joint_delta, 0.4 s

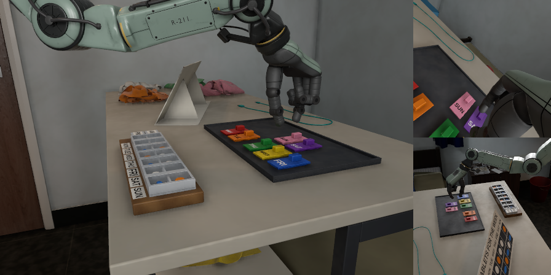R joints 21 35 66 24 -72 -41, 757 -159 81, 1 0 -100, 95 32 1, 16, tips 19 31 148, 20 81 150, 8 52 89, -13 48 80. Torso joints 699. Base. Camera 449 -745 230, 20 94 -29, 98 -22 -3

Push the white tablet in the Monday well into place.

R595508542594327301499t500500500i500500500m500500500r500500500 B500500500
